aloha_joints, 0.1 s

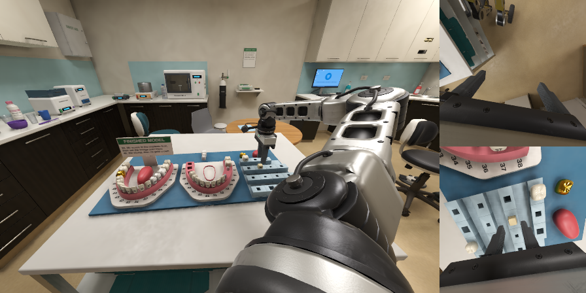R joints 51 113 -68 86 -74 77 -64, 222 -642 937, 0 0 -100, 61 -79 0, 35. L joints -14 140 39 86 138 -105 26, 377 298 1240, 0 0 -100, 0 100 0, 110. Torso joints 385. Base. Head -58 28. Camera 88 -77 1286, 47 -75 -47, -85 -53 0
[-0.253, 2.435, 0.674, 1.493, 2.408, -1.827, 0.453, 1.00, 0.893, 1.974, -1.190, 1.506, -1.297, 1.342, -1.108, 0.32, 0.385, 0.000, 0.000, 0.000, -1.014, 0.488]

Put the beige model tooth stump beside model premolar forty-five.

[-0.253, 2.435, 0.674, 1.492, 2.408, -1.827, 0.453, 1.00, 0.891, 1.971, -1.200, 1.505, -1.297, 1.330, -1.108, 0.32, 0.385, 0.000, 0.000, 0.000, -1.013, 0.488]
